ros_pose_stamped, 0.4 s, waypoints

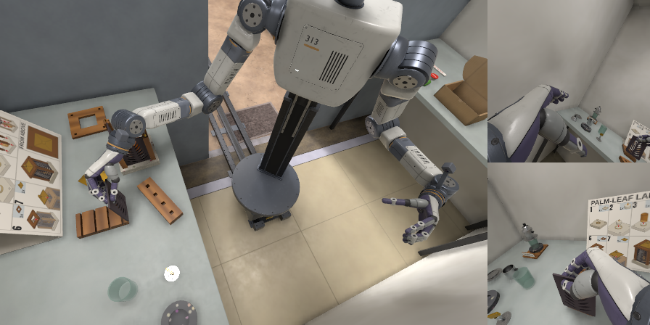R 650 -409 166, 55 50 -67, 72 -70 6, 0, tips 16 39 124, 21 54 125, 4 52 124, -13 50 122, -27 51 109. L 384 360 256, 43 -88 -19, -85 -34 -40, 96, tips 15 12 123, 21 -106 124, 4 -106 125, -13 -107 122, -28 -104 102. Base. Camera 783 -21 855, -52 -10 -85, -38 92 12
right_pose: {position: {x: 0.6501, y: -0.4085, z: 0.1663}, orientation: {x: -0.837, y: -0.366, z: -0.384, w: 0.133}}
right_gripper: {position: 0.0000}
right_thumb: {thumb_x: 0.0157, thumb_y: 0.0385, thumb_z: 0.1237}
right_index: {index_x: 0.0210, index_y: 0.0538, index_z: 0.1252}
right_middle: {middle_x: 0.0045, middle_y: 0.0524, middle_z: 0.1245}
right_ring: {ring_x: -0.0126, ring_y: 0.0504, ring_z: 0.1218}
right_little: {little_x: -0.0270, little_y: 0.0508, little_z: 0.1091}
left_pose: {position: {x: 0.3841, y: 0.3599, z: 0.2565}, orientation: {x: 0.558, y: -0.534, z: 0.597, w: 0.217}}
left_gripper: {position: 0.0960}
left_thumb: {thumb_x: 0.0150, thumb_y: 0.0120, thumb_z: 0.1231}
left_index: {index_x: 0.0211, index_y: -0.1056, index_z: 0.1242}
left_middle: {middle_x: 0.0040, middle_y: -0.1062, middle_z: 0.1253}
left_ring: {ring_x: -0.0126, ring_y: -0.1069, ring_z: 0.1215}
left_little: {little_x: -0.0281, little_y: -0.1044, little_z: 0.1022}
base: {forward: 0.0000, left: 0.0000, turn_left: 0.000}

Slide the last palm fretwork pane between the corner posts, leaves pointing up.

right_pose: {position: {x: 0.6409, y: -0.4124, z: 0.2463}, orientation: {x: -0.834, y: -0.372, z: -0.383, w: 0.136}}
right_thumb: {thumb_x: 0.0167, thumb_y: 0.0490, thumb_z: 0.1205}
right_index: {index_x: 0.0200, index_y: 0.0468, index_z: 0.1232}
right_middle: {middle_x: 0.0046, middle_y: 0.0502, middle_z: 0.1235}
right_ring: {ring_x: -0.0130, ring_y: 0.0489, ring_z: 0.1217}
right_little: {little_x: -0.0272, little_y: 0.0506, little_z: 0.1093}
